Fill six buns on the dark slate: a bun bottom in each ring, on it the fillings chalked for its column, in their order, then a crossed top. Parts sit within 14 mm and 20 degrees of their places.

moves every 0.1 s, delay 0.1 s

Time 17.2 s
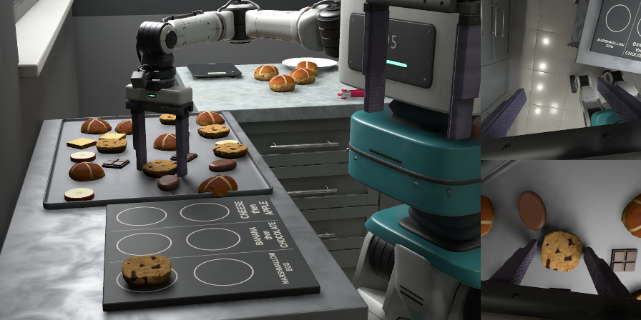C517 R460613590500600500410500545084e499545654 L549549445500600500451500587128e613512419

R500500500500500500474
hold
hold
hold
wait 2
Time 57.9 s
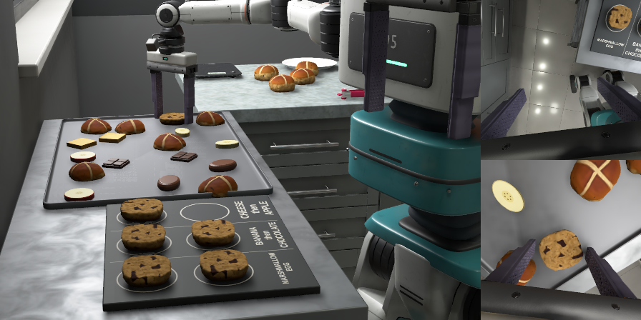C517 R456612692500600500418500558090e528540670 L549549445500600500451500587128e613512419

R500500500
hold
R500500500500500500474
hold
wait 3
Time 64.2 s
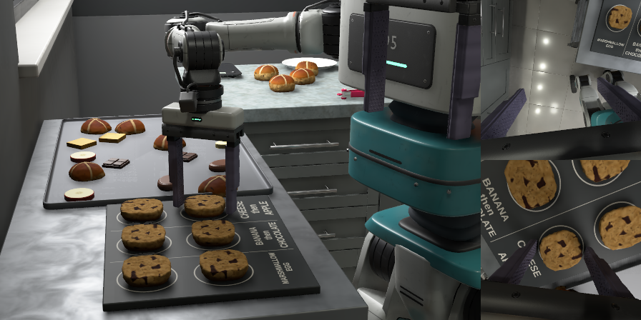C517 R484609533500600500406500534086e473547607 L549549445500600500451500587128e613512419

R486478528499494501500
R480484539498491501500e512491544
R477491545498490500500e517493549
R476497547498490500500
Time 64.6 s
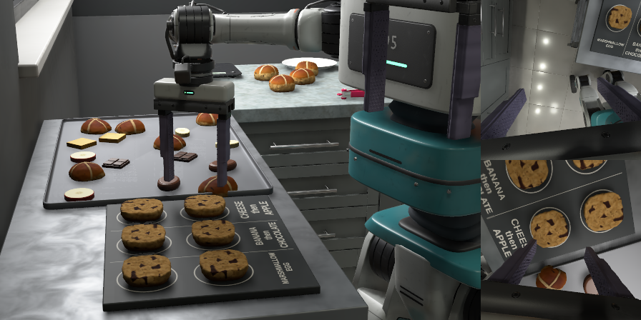C517 R479600544499600498403500526086e476543620 L549549445500600500451500587128e613512419

R476501547498490501500
R478504543498490501500
R481506536499492500500
R487507524500495500500
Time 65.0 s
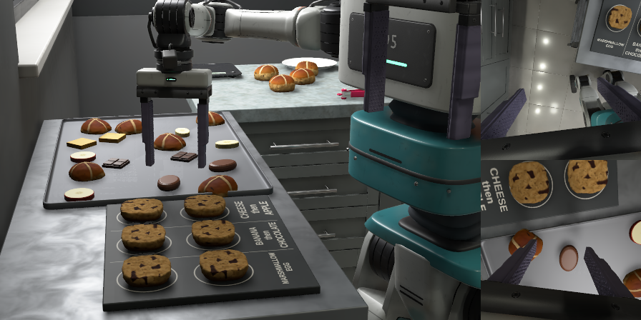C517 R469600564499600494401500511086e486543641 L549549445500600500451500587128e613512419

R494507512500497500500
R498505505
hold
hold
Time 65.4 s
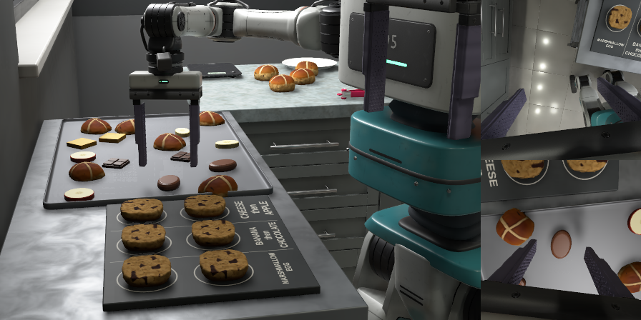C517 R465603571500600493400501506086e491544646 L549549445500600500451500587128e613512419

R500500499
hold
hold
R500506499500501500473
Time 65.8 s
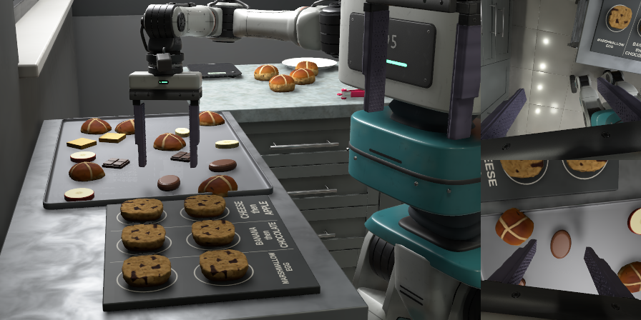C517 R465603571500600493400500506086e491544646 L549549445500600500451500587128e613512419

R500513499
R500519500500501500500
R500520500
R500515500
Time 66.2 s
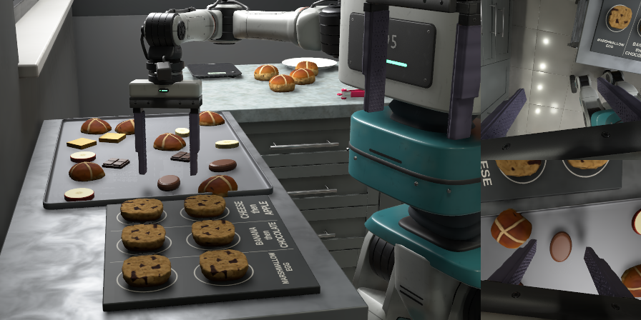C517 R465608570500600493400500507082e491545646 L549549445500600500451500587128e613512419

R500509500
R500504500
hold
hold
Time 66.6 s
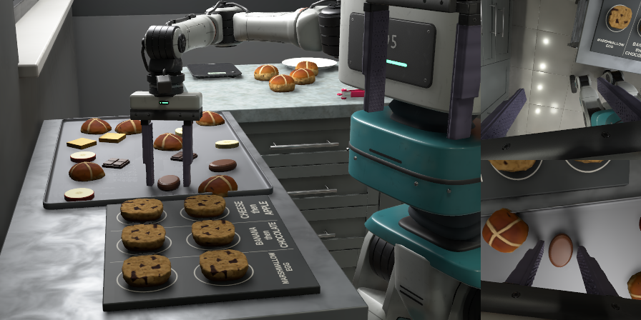C517 R465613570500600493400500508059e491546646 L549549445500600500451500587128e613512419

R500500500500500500478
hold
hold
hold
R500499500
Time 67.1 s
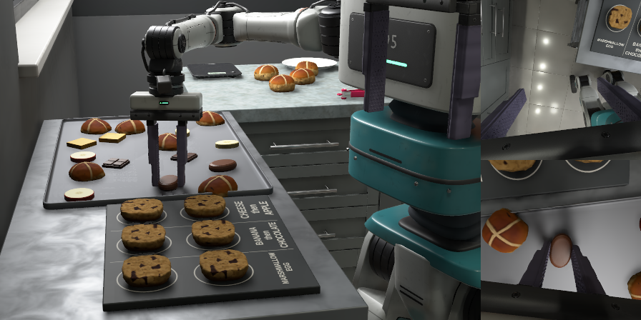C517 R465613570500600493400500508037e491546646 L549549445500600500451500587128e613512419

R500492499
R500484496
R501477484500499500500
R500475473500498500500
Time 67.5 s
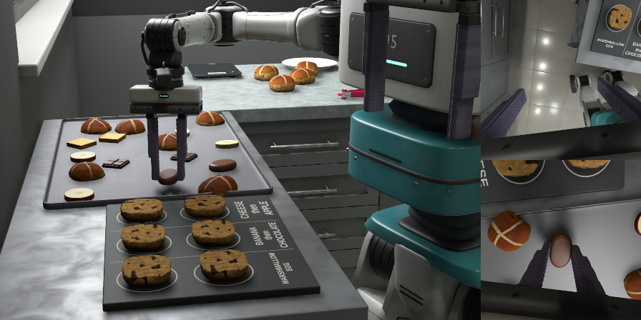C517 R465608569500600493400500508037e490546645 L549549445500600500451500587128e613512419

R501482472500498500500e483494477
R501491478500498500500
R501496488
hold
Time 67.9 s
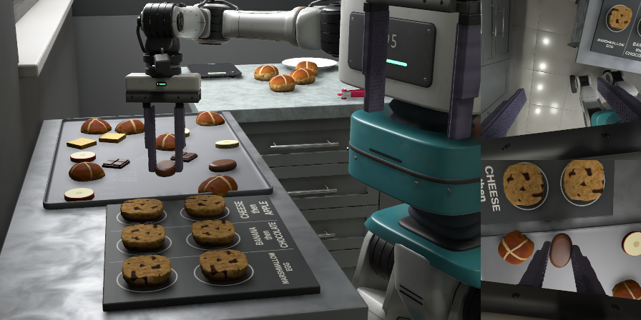C517 R466601558500600493400500504037e484544636 L549549445500600500451500587128e613512418

hold
hold
R500498489
R500497476500498500500
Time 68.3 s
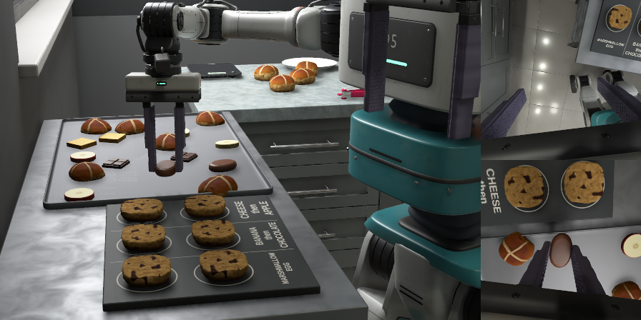C517 R466601557500600493400500504037e482544634 L549549445500600500451500587128e613512419

R500496462500497501500
R501497454500497501500
R502498450500496500500
R502499450500496500500e487497452
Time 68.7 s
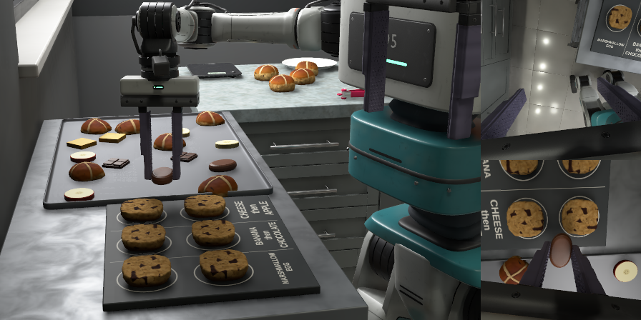C517 R466600538500600493400500499037e475544616 L549549445500600500451500587128e613512418

R502499450499497500500e491497454
R501498450499497500500e494496452
R501498450499496500500
R502499450499496501500
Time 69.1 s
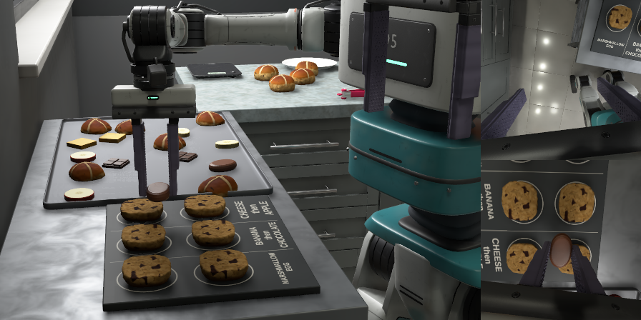C517 R466599519501600493400501495037e472543600 L549549445500600500451500587128e613512419

R502499450500496501500
R501499450500496501500
R501499449499497501500
R501500450499497501500
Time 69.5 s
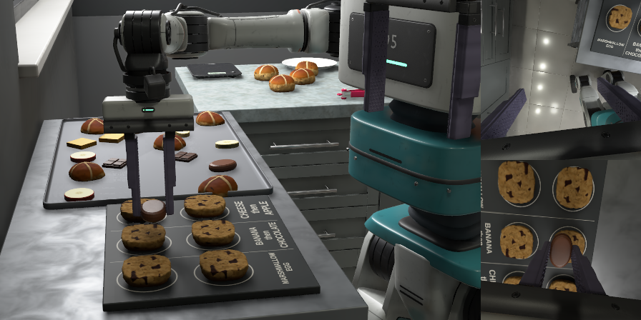C517 R467599497501600494401500489037e474542578 L549549445500600500451500587128e613512419

R501503450499496500500
R501507452499496500500
R500512463
R500515476499499501500
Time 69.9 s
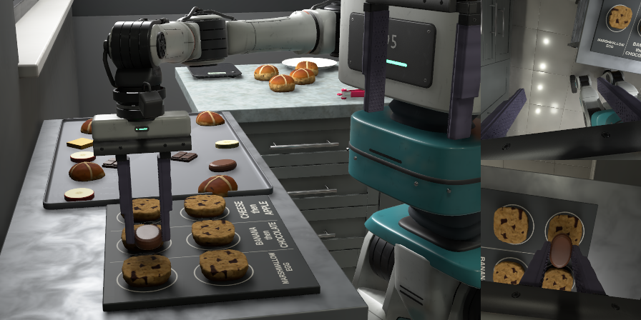C517 R468601474502600494401501483037e486541551 L549549445500600500451500587128e613512419

R499514489
R499510497
R499505500
hold
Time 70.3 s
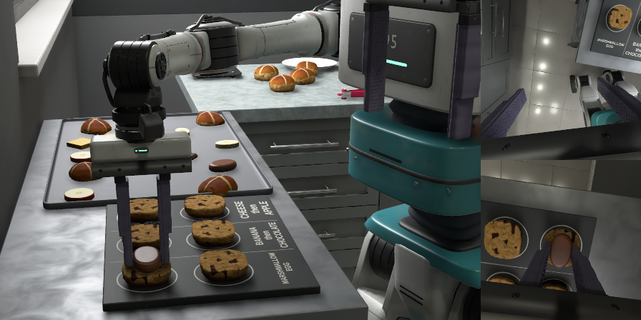C517 R468606472501600493401500483037e488543548 L549549445500600500451500587128e613512419

hold
R500500500500500500521
hold
hold
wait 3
